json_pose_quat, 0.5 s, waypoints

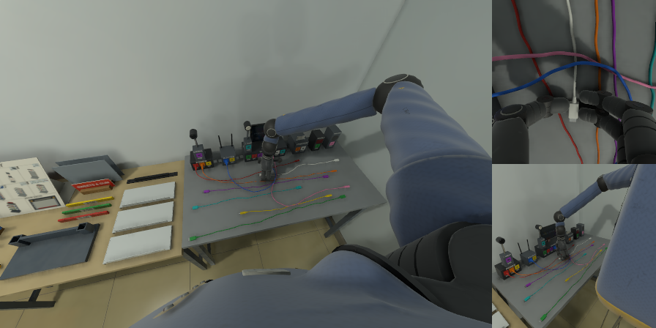R 699 -259 785, 3 2 -100, -97 23 -2, 14, tips 0 -19 158, 15 17 160, -15 18 160. Base. Head -12 50. Camera 132 -24 1624, 62 -13 -77, -21 -98 0
{"arm": {"position": [0.699, -0.259, 0.785], "rotation": [0.015, -0.621, 0.783, -0.001], "gripper": 0.014, "thumb": [0.000, -0.019, 0.158], "index": [0.015, 0.017, 0.160], "middle": [-0.015, 0.018, 0.160]}, "base": [0.000, 0.000, 0.000], "head": [-0.210, 0.874]}

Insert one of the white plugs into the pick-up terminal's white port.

{"arm": {"position": [0.700, -0.258, 0.782], "rotation": [0.017, -0.621, 0.784, -0.001], "gripper": 0.012, "thumb": [0.000, -0.020, 0.158], "index": [0.015, 0.008, 0.160], "middle": [-0.015, 0.017, 0.161]}, "base": [0.000, 0.000, -0.001]}
